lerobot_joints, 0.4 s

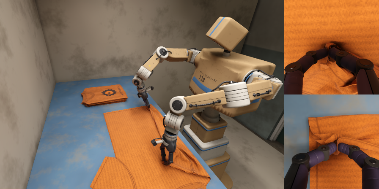R joints 102 2 -137 56 -68 49 50, 419 -211 31, -34 0 -94, -1 100 0, 0, tips 0 1 143, 0 17 145. L joints 102 17 -125 64 -61 19 -129, 517 261 29, 8 0 -100, 1 -100 0, 0, tips 0 3 144, 0 -13 145. Torso joints 452. Base. Camera 816 703 662, -31 -82 -47, -94 34 4
{"right_j1.pos": 101.6, "right_j2.pos": 2.2, "right_j3.pos": -137.1, "right_j4.pos": 55.7, "right_j5.pos": -68.4, "right_j6.pos": 49.2, "right_j7.pos": 50.2, "right_grip.pos": 0, "right_thumb_x.pos": 0.0, "right_thumb_y.pos": 0.8, "right_thumb_z.pos": 143.3, "right_index_x.pos": 0.0, "right_index_y.pos": 17.1, "right_index_z.pos": 144.6, "left_j1.pos": 101.8, "left_j2.pos": 16.8, "left_j3.pos": -125.4, "left_j4.pos": 63.7, "left_j5.pos": -60.9, "left_j6.pos": 19.0, "left_j7.pos": -129.2, "left_grip.pos": 0, "left_thumb_x.pos": 0.0, "left_thumb_y.pos": 2.7, "left_thumb_z.pos": 143.9, "left_index_x.pos": 0.0, "left_index_y.pos": -13.2, "left_index_z.pos": 144.5, "t1.pos": 452.4, "forward.pos": 0.0, "left.pos": 0.0, "turn_left.pos": 0.0}

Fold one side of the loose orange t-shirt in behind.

{"right_j1.pos": 101.6, "right_j2.pos": 2.2, "right_j3.pos": -137.1, "right_j4.pos": 55.7, "right_j5.pos": -68.4, "right_j6.pos": 49.2, "right_j7.pos": 50.2, "right_grip.pos": 34, "right_thumb_x.pos": 0.0, "right_thumb_y.pos": -30.2, "right_thumb_z.pos": 146.2, "right_index_x.pos": 0.0, "right_index_y.pos": 29.1, "right_index_z.pos": 147.3, "left_j1.pos": 101.8, "left_j2.pos": 16.7, "left_j3.pos": -125.4, "left_j4.pos": 63.7, "left_j5.pos": -60.9, "left_j6.pos": 18.9, "left_j7.pos": -129.3, "left_grip.pos": 34, "left_thumb_x.pos": 0.0, "left_thumb_y.pos": 30.7, "left_thumb_z.pos": 145.7, "left_index_x.pos": 0.0, "left_index_y.pos": -29.1, "left_index_z.pos": 146.2, "t1.pos": 452.4, "forward.pos": -0.1, "left.pos": -0.1, "turn_left.pos": 0.0}
